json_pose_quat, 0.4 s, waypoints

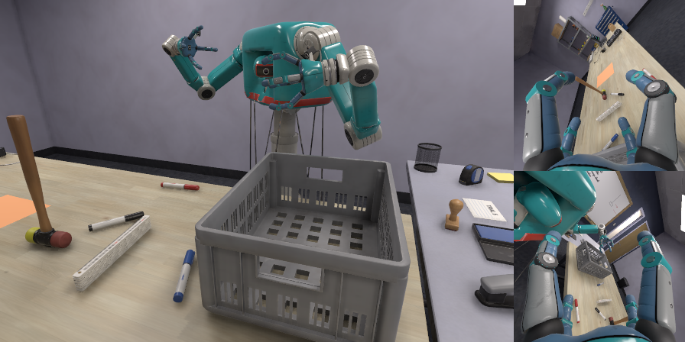R 335 -80 1204, -36 93 -7, 93 36 9, 126, tips 0 -73 123, 72 0 123, 0 72 123, -72 0 123. L 296 484 1105, 84 -51 -18, -53 -84 -13, 94, tips 0 56 124, 52 0 123, 0 -52 123, -52 0 123. Camera 616 1168 1169, -35 -86 -36, -92 39 -2
{"right": {"position": [0.335, -0.080, 1.204], "rotation": [0.545, -0.387, -0.621, -0.411], "gripper": 0.126, "thumb": [0.000, -0.073, 0.123], "index": [0.072, 0.000, 0.123], "middle": [0.000, 0.072, 0.123], "ring": [-0.072, 0.000, 0.123]}, "left": {"position": [0.296, 0.484, 1.105], "rotation": [0.131, 0.725, -0.252, 0.627], "gripper": 0.094, "thumb": [0.000, 0.056, 0.124], "index": [0.052, 0.000, 0.123], "middle": [0.000, -0.052, 0.123], "ring": [-0.052, 0.000, 0.123]}}

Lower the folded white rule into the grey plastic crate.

{"right": {"position": [0.335, -0.081, 1.204]}, "left": {"position": [0.385, 0.481, 1.060], "rotation": [0.098, 0.817, -0.173, 0.541], "gripper": 0.072, "thumb": [0.000, 0.044, 0.124], "index": [0.041, 0.000, 0.123], "middle": [0.000, -0.041, 0.124], "ring": [-0.041, 0.000, 0.124]}}
